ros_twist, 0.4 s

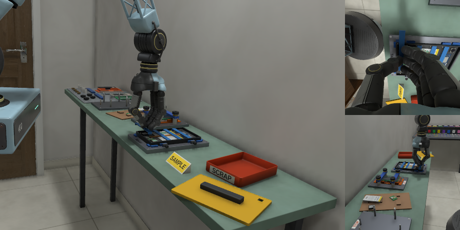R 512 255 74, 1 0 -100, 96 27 0, 0, tips 0 -10 175, 30 5 178, 0 8 178, -30 5 178. Camera 333 -782 360, 25 94 -23, 97 -23 8

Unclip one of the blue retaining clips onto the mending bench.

twist: {linear: {x: -0.101, y: 0.187, z: -0.015}, angular: {x: 0.00, y: 0.00, z: 0.00}}
gripper: {position: 0.000}
thumb: {thumb_x: 0.000, thumb_y: 0.000, thumb_z: 0.000}
index: {index_x: 0.000, index_y: 0.000, index_z: 0.000}
middle: {middle_x: 0.000, middle_y: 0.000, middle_z: 0.000}
ring: {ring_x: 0.000, ring_y: 0.000, ring_z: 0.000}
